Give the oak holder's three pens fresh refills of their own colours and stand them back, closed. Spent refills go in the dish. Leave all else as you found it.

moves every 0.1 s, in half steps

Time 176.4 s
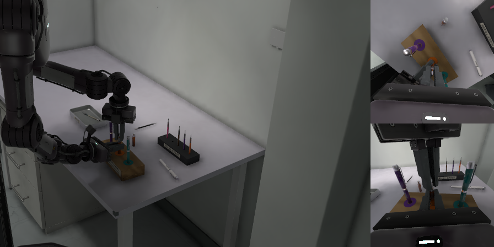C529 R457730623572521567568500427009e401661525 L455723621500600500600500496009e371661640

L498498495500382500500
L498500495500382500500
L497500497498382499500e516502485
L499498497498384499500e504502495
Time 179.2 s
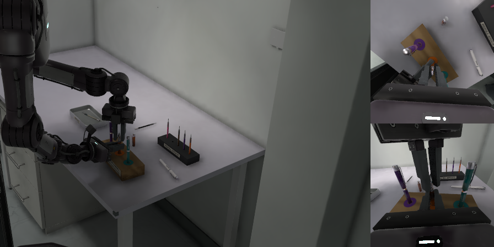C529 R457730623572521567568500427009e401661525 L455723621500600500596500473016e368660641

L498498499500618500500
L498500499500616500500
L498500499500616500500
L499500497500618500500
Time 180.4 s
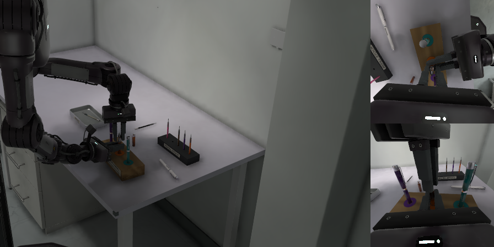C529 R457730623572521567568500427009e401661525 L455723621500600500402500482016e374661641

L498500499500618500500
L496500499500618500500e515498506
L498498499500616500500e500498500
L498498499500618500500e499500497
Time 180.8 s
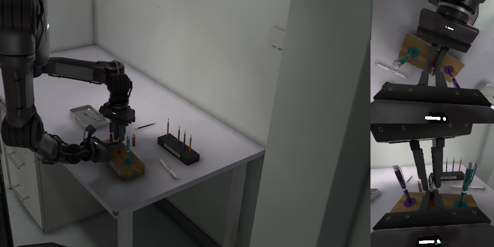C529 R457730623572521567568500427009e401661525 L455723621500600500424500565016e377661642

L498500499500618500500e503500499
L498500499500606500484e504500501
L498500499500564500500
L498498499500522500500
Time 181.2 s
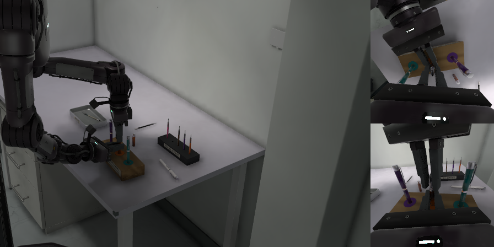C529 R457730623572521567568500427009e401661525 L454724621500600500476500597016e378661642

L498498499
hold
hold
L499500497500488500500
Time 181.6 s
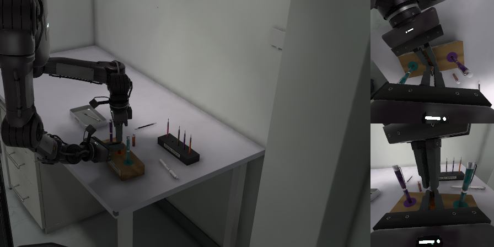C529 R457730623572521567568500427009e401661525 L454723621500600500475500597009e378661642

L499498497500446500500
L499498497500402500500
L498500499500384500500
L498498499501382498500
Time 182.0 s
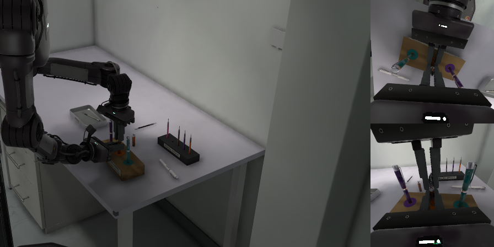C529 R457730623572521567568500427009e401661525 L454723621500600500418500557009e374661641

L498498499501382498500
L498500499500382500500
L498500499500382500500
L498498499500382500500
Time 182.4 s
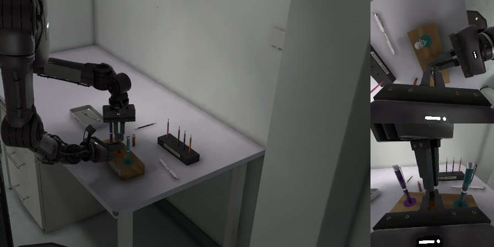C529 R457730623572521567568500427009e401661525 L455723620500600500404500471009e369660641

L498498499500384500500
L498498499500382500500
L496500499500382500500
L496500499500384500500
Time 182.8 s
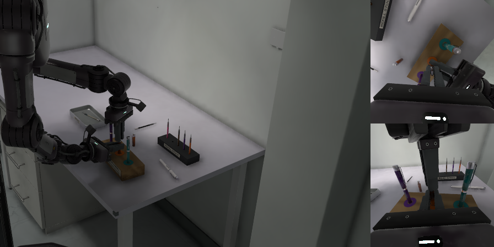C529 R457730623572521567568500427009e401661525 L455723621500600500463500407009e367660641

L496500499500384500500
L496500499500382500500
L496500499499382502500
L496500499497382501500
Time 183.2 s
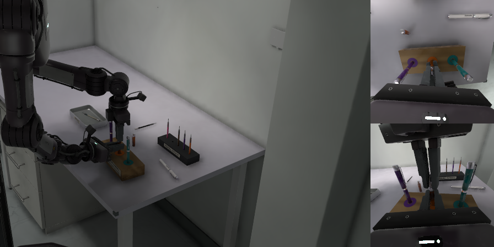C529 R457730623572521567568500427009e401661525 L455723621500600500550500413009e368660641

L497500497500382500500
L497498497500384500500
L497498497498384499500
L497500497498382499500
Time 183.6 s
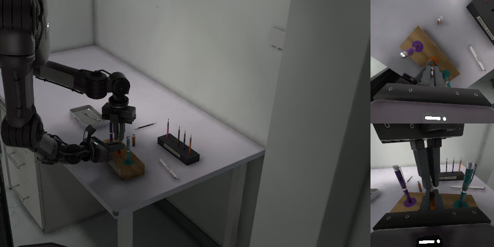C529 R457730623572521567568500427009e401661525 L455723621501600500599499485009e370660640

L497500497499382502500
L497500497499384502500
L499498497500384500500
L499498497500382500500e516500485
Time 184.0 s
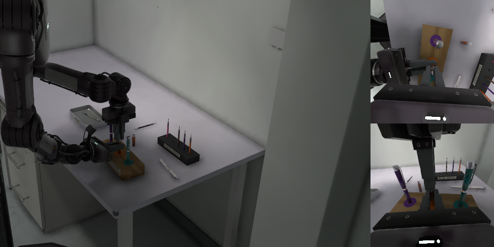C529 R457730623572521567568500427009e401661525 L454723621500600500574500568009e375661637

L499500497498382499500e505500491
L499500497498384499500e501500496
L499498497500382500500e501500498
L499498497500394500500
